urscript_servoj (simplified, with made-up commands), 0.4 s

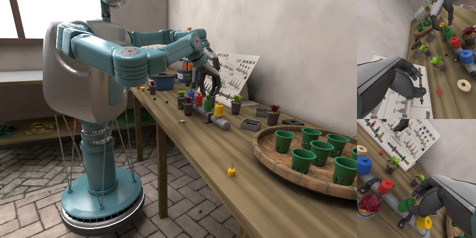R joints 87 33 -70 102 -121 71 -148, 583 -75 875, 0 0 -100, 83 56 0, 26, tips 15 27 124, 24 68 125, 6 68 125. L joints 113 56 -96 102 89 -54 10, 584 221 920, 0 0 -100, -80 61 0, 32, tips 15 -24 124, 23 -70 125, 7 -70 125. Torso joints 184. Base. Camera 585 -961 1078, -14 93 -34, 99 15 1
right: servoj([1.5210, 0.5752, -1.2201, 1.7857, -2.1194, 1.2471, -2.5775])
right: rq_move(187)
right: set_thumb([0.015, 0.027, 0.124])
right: set_index([0.024, 0.068, 0.125])
right: set_middle([0.006, 0.068, 0.125])
left: servoj([1.9767, 0.9854, -1.6708, 1.7885, 1.5562, -0.9455, 0.1832])
left: rq_move(171)
left: set_thumb([0.015, -0.024, 0.124])
left: set_index([0.023, -0.070, 0.125])
left: set_middle([0.007, -0.070, 0.125])
set_torso([0.184])
set_base([0.000, 0.000, 0.0000])

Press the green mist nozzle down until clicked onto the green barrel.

right: servoj([1.5331, 0.5824, -1.2095, 1.7599, -2.0392, 1.2176, -2.7062])
right: rq_move(190)
right: set_index([0.024, 0.067, 0.125])
right: set_middle([0.006, 0.067, 0.125])
left: servoj([1.9757, 0.9850, -1.6712, 1.7881, 1.5558, -0.9450, 0.1831])
left: rq_move(172)
left: set_thumb([0.015, -0.023, 0.124])
set_base([0.000, 0.000, 0.0005])
